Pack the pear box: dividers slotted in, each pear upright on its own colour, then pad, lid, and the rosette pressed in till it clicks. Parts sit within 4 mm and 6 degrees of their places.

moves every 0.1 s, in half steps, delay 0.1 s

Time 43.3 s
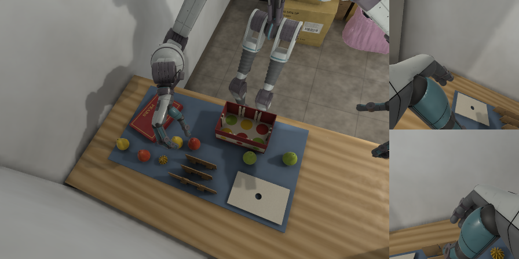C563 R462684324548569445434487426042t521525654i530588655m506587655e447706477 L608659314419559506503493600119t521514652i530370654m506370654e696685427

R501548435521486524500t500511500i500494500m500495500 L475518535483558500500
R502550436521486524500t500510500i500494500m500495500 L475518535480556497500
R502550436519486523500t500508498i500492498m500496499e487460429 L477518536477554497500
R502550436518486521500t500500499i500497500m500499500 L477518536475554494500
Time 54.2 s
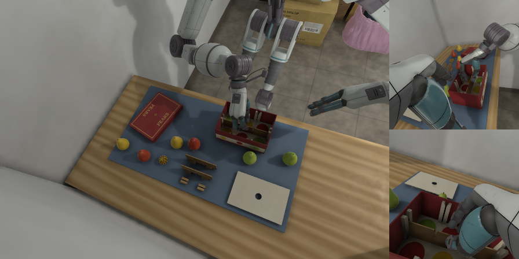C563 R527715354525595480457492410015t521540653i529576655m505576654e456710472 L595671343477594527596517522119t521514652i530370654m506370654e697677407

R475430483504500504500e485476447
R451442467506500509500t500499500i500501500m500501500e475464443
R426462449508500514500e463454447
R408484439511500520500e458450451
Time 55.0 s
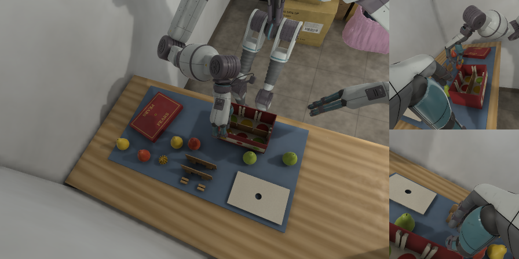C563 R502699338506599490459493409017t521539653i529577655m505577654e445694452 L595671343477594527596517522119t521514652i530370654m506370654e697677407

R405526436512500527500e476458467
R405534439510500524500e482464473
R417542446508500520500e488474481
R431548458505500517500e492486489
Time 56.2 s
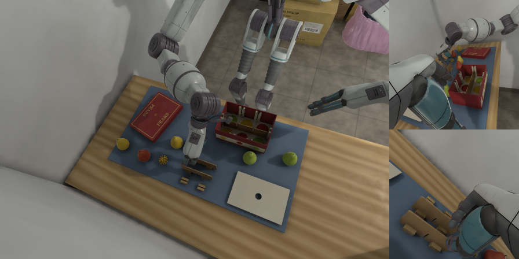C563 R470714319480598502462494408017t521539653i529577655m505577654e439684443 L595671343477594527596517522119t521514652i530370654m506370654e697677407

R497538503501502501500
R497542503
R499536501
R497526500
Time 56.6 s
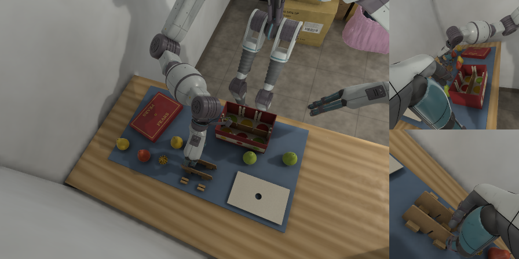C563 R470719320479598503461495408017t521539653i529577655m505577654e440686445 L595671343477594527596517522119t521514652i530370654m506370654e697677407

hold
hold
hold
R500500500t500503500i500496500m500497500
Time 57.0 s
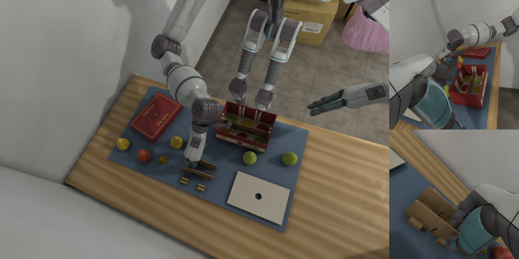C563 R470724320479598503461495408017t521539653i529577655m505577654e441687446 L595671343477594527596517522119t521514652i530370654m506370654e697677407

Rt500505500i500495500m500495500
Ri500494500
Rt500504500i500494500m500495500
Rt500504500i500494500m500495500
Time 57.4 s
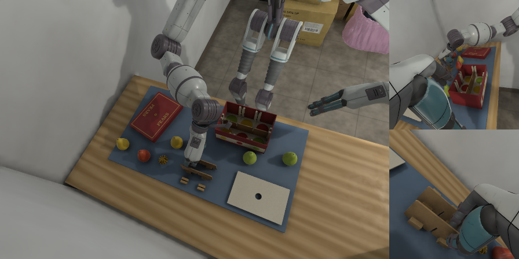C563 R470724320479598503461495408009t521543653i529572655m505572654e441687446 L595671343477594527596517522119t521514652i530370654m506370654e697677407

Rt500504500i500494500m500495500
Rt500504500m500495500
Rt500502499i500497499m500499500
Rt501511496i500492496m501498498
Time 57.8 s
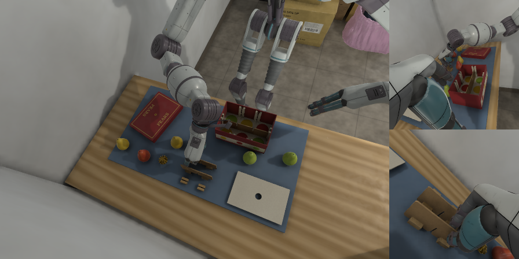C563 R470723320479598503461495408000t521546654i529566655m505567655e441687446 L595671343477594527596517522119t521514652i530370654m506370654e697677407

Rt502518493i500488495m501496497
Rt502520492i500487494m501495497
Rt502519493i499486495
Ri499486494m500494497
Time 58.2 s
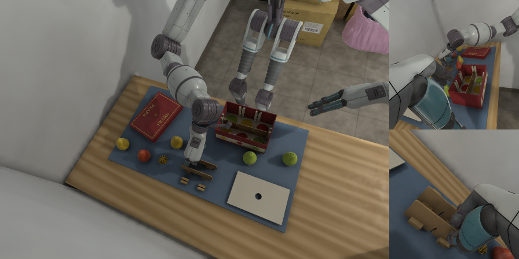C563 R470724320479598503461495408000t522548652i530566655m506567654e441687446 L595671343477594527596517522119t521514652i530370654m506370654e697677407

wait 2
R500496500
R500488500
R500472500e492486494
R501456501500498500500e486480491
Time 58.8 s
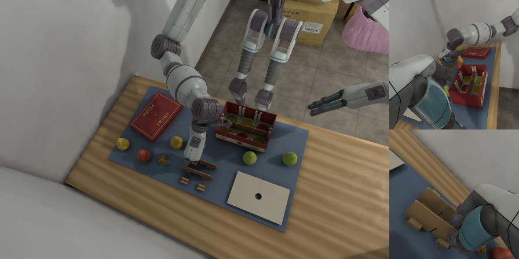C563 R470722320479598503461495408000t522548652i530565654m506566653e441687445 L595671343477594527596517522119t521514652i530370654m506370654e697677407

R507432504500486500500e477472494
R517418509500472500500e469466500
R537402515499458501500e462458504
R556408523499448504500e462458506
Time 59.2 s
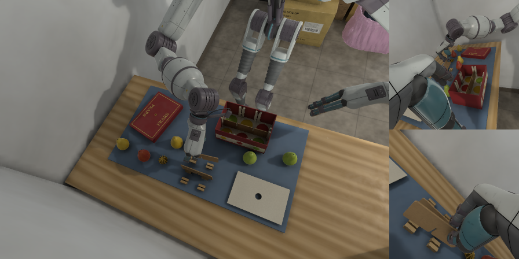C563 R472707321478598500473494404000t522548652i530565654m506567653e436682444 L595671343477594527596517522119t521514652i530370654m506370654e697677407

R570420529499442504500
R576436532500440503500
R582452532500438503500
R583462534500438503500
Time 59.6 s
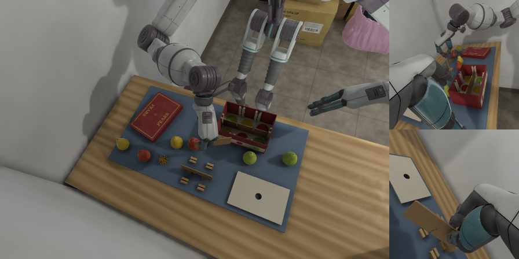C563 R486692326477597489514492401000t522548652i530565654m506567653e429674446 L595671343477594527596517522119t521514652i530370654m506370654e696677407

R584472535500438500500
R584478535500440500500
R587484535499440501500e490478490
R593490535500438503500
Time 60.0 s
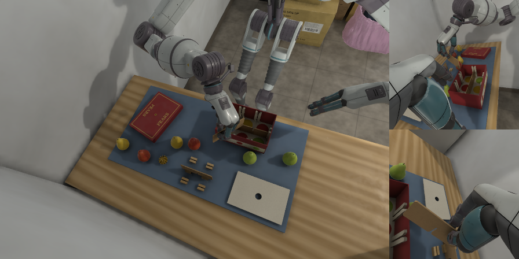C563 R504686333481596479554492416000t522548652i530565654m506567653e426670446 L595671343477594527596517522119t521514652i530370654m506370654e696677407

R598500538500438503500
R601508538501440501500
R594524537500448500500
R580536531500460500500
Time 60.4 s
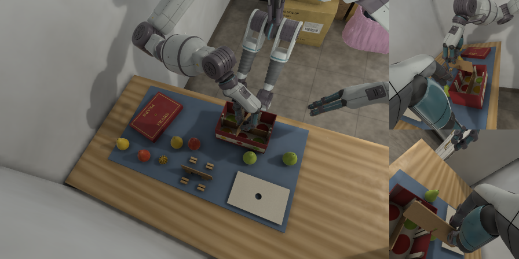C563 R521686340488595472582494443000t522548652i530565654m506567653e427667442 L595671343477594527596517522119t521514652i530370654m506370654e697677407

R552538519500474500500
R525532509500484500500
R507520504
hold
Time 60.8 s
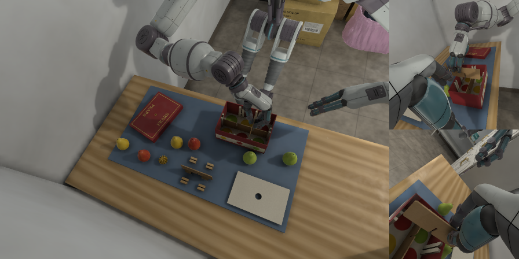C563 R533693344493595470592494462000t522548652i530565654m506567653e430670440 L595671343477594527596517522119t521514652i530370654m506370654e697677407

R500500500
hold
R501502499t503519493m500495498
R500510497500502497500
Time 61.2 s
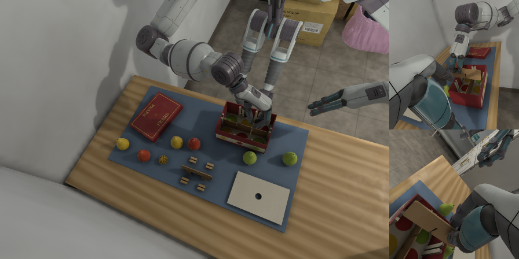C563 R534693344494595470592494462000t522548652i530565654m506567653e430670440 L595671343477594527596517522119t521514652i530370654m506370654e697677407

R500518497500504494500
R499524499
R500524500
R501520501501500499500
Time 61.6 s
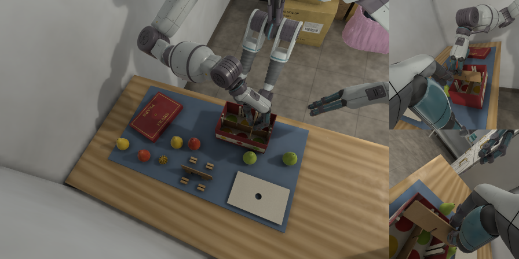C563 R534697344496595470591492460000t522548652i530565654m505567654e431673442 L595671343477594527596517522119t521514652i530370654m506370654e697677407

R501514501503500497500
R500514500506500497500
R497516497509500497500
R497520494510500496500
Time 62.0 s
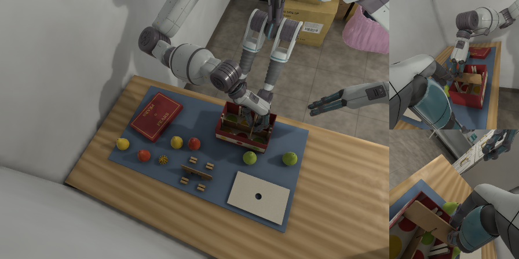C563 R534701344497596473591491460000t522548652i530565654m505567654e431674443 L595671343477594527596517522119t521514652i530370654m506370654e697677407

R497526494509500494500
R499536496506500497500
R499546499
R500552500
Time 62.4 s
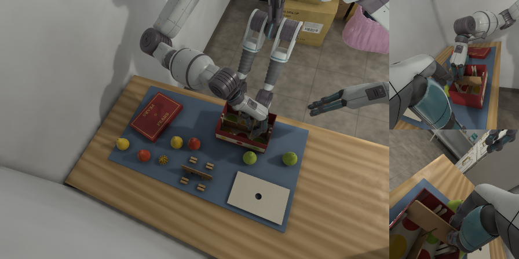C563 R533707343499598478591491460000t522548652i530565654m505567654e432676443 L595671343477594527596517522119t521514652i530370654m506370654e697677407

R500556500
R500554500
R500550500
R500536500
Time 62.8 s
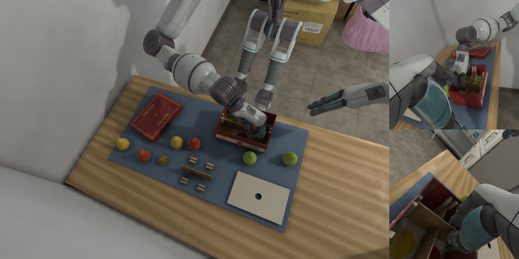C563 R534718343499598478591492460000t522548652i530565654m505567654e434680446 L595671343477594527596517522119t521514652i530370654m506370654e697677407

R500524500
R500510500
hold
hold
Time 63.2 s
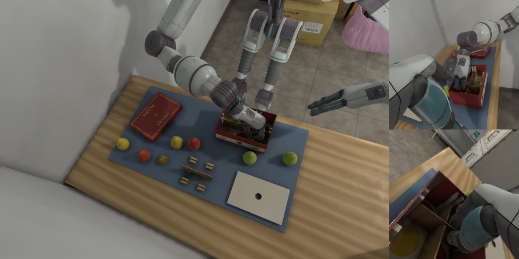C563 R534723343499598478591491459000t522548652i530565654m505567654e435682447 L595671343477594527596517522119t521514652i530370654m506370654e697677407

Rt502514495i499490496m501496498
Rt501505499i500496499m500498500
Rt500499500i500501500m500501500
hold
Ri500501500
Rt500500499i500501500m500501500
Rt500497500i500503500m500503500
Rt500493500i500509499m500508500
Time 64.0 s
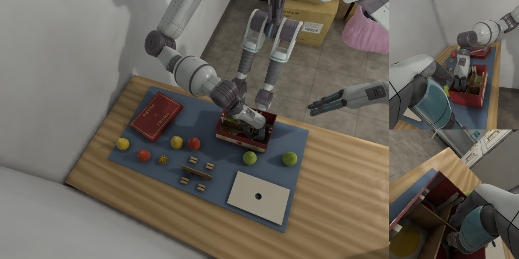C563 R534722343499598478591492460001t522546653i531567655m505568654e435682447 L595671343477594527596517522119t521514652i530370654m506370654e697677407

Rm500507500
Rt500496500i499506500
Rt500500501
hold
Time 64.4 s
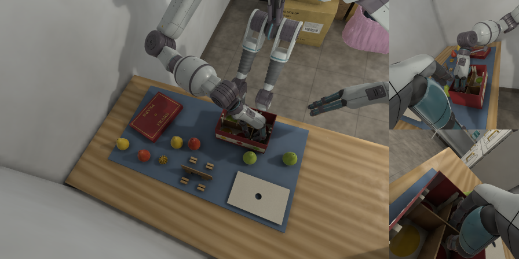C563 R534723343499598478591492460015t521539653i530575654m505576654e435682447 L595671343477594527596517522119t521514652i530370654m506370654e697677407

hold
hold
hold
R500488500
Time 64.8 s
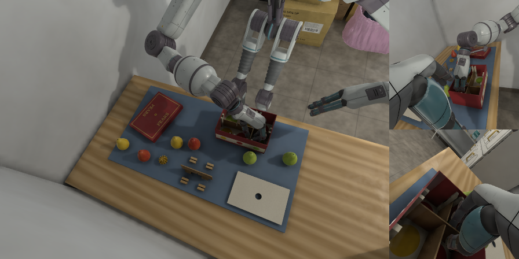C563 R534723343499598478591491460015t521540654i530576654m505576654e435682447 L595671343477594527596517522119t521514652i530370654m506370654e697677407

R500474500e492484491
R500456500
R500444500
R500432500
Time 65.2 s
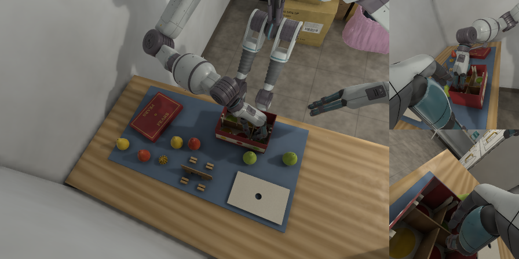C563 R534716343499597478591492460015t521540654i530576654m505576654e434680446 L595671343477594527596517522119t521514652i530370654m506370654e697677407

R494422497500502500500
R471434484501514499500
R442450469501530499500t500499499i500501500m500501500
R420474458503546500500
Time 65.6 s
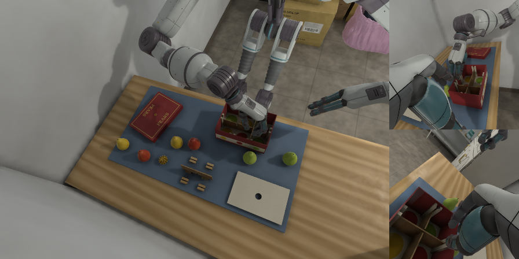C563 R531703342499597478589491456015t521540654i530576654m505576654e431674443 L595671343477594527596517522119t521514652i530370654m506370654e697677407

R412490452501554501500t500499500
R414502452501558501500
R420506455499558501500
R426510458499558501500
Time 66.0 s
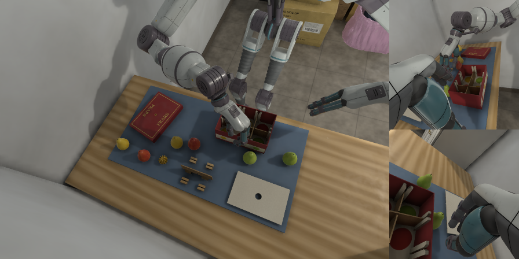C563 R514700333491598482568492427017t521539653i530577654m505577654e429674445 L595671343477594527596517522119t521514652i530370654m506370654e696677407

R426512458500558503500
R427514459500558503500
R427514459500558503500e520514486
R427518459500560503500e521512482
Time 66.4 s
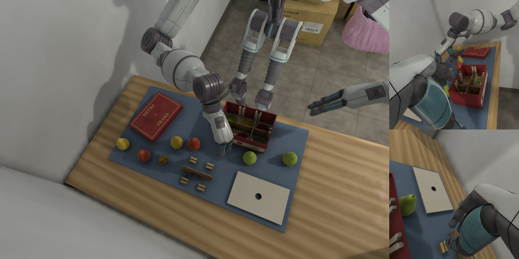C563 R496702324484598489528493404017t521539653i530577654m505577654e432678446 L595671343477594527596517522119t521514652i530370654m506370654e697677407

R424518456500560503500
R420522455500558503500
R416526453500556503500
R421532456500548503500
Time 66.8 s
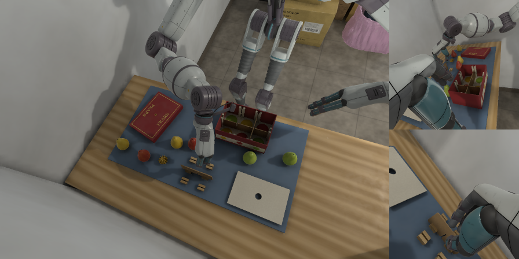C563 R482706316481598496492494400017t521539653i530577654m505577654e437680441 L595671343477594527596517522119t521514652i530370654m506370654e697677407

R430534462499540504500e520500475
R452530474499526504500
R472524485500514503500
R489514494500506503500
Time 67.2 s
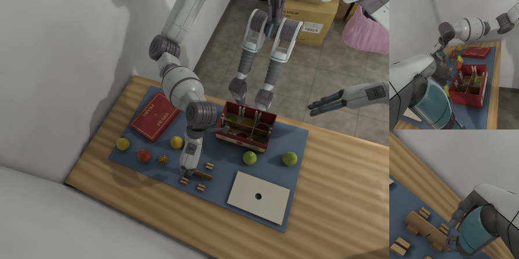C563 R467712308480598502463495407017t521539653i530577654m505577654e441680436 L595671343477594527596517522119t521514652i530370654m506370654e697677407

hold
R500502500
R500502500500500500500
R500502500
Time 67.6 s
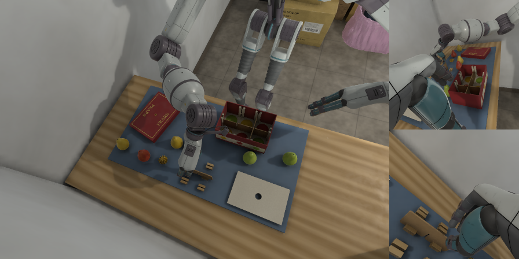C563 R466714308479598503461494408017t521539653i530577654m505577654e442681436 L595671343477594527596517522119t521514652i530370654m506370654e697677407

hold
R500506500
R499516501
R497530503
R496542501
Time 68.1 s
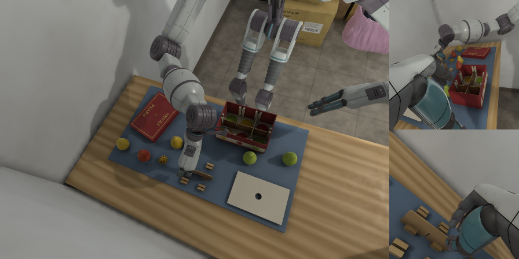C563 R466714308479598503461494408017t521539653i530577654m505577654e442681436 L595671343477594527596517522119t521514652i530370654m506370654e697677407

R496540501
R497530500
R497516500
hold
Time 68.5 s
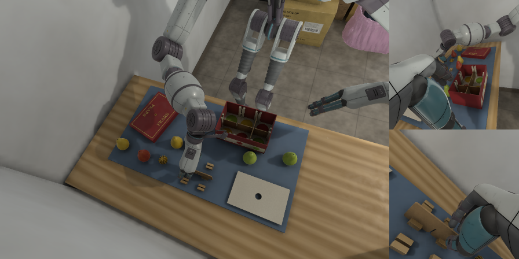C563 R465722308479598503461494408017t521539653i530577654m505577654e444684438 L595671343477594527596517522119t521514652i530370654m506370654e697677407

hold
R500500500t500502500i500499500m500499500
Rt500506500i500496500m500496500
hold
Rt500505500i500495500m500495500
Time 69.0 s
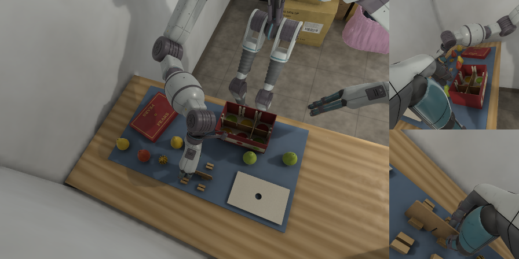C563 R465723308479598503461494408014t522541653i530576655m505576654e444684438 L595671343477594527596517522119t521514652i530370654m506370654e697677407

Rt500505500i500495500m500495500
Rt500505500i500495500m500495500
Rt500505500i500495500m500495500
Rt500500499i500495500m500498500
